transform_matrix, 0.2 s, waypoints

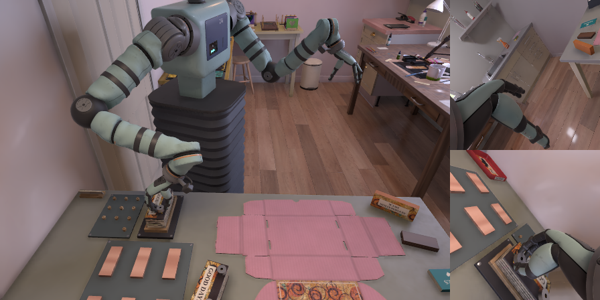R 99 -509 909, 0 0 -100, -88 -47 0, 16, tips 13 26 104, 20 54 105, 5 53 105. L 525 183 1116, 0 0 -100, -100 0 0, 81, tips 13 10 103, 18 -89 104, 3 -90 105. Base. Camera 525 -971 1519, -34 75 -57, 92 40 -3
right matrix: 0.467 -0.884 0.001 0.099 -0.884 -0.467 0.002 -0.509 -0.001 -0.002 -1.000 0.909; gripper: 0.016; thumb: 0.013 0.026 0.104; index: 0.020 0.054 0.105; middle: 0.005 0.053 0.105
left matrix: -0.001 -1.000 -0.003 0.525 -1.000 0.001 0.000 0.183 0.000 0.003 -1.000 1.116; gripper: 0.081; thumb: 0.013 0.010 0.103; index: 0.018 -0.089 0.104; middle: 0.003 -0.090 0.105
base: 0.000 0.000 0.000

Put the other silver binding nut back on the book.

right matrix: 0.466 -0.885 0.002 0.099 -0.885 -0.466 0.002 -0.509 0.000 -0.002 -1.000 0.905; gripper: 0.002; thumb: 0.014 0.035 0.102; index: 0.020 0.049 0.104; middle: 0.005 0.050 0.104
left matrix: 0.000 -1.000 -0.001 0.525 -1.000 0.000 0.001 0.184 -0.001 0.001 -1.000 1.116
